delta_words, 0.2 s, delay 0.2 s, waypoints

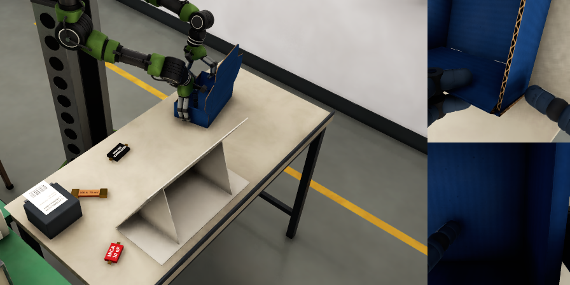R -24 1188 1404, 17 98 -6, -37 0 -93, 74, tips 0 -46 146, 12 46 146, -12 43 147. L 24 1171 1578, 35 83 -44, -83 48 26, 45, tips 0 32 130, 12 -30 131, -12 -31 131. Base. Camera 2012, 4 69 72, 100 -5 0

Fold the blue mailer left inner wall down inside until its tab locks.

R left 1 up 65 away 3 tipaway 0 close 2t500500500i500500500m500499499 L left 2 down 7 away 1 tipleft 1 close 15t500500500i500503501m500505500 B500500500
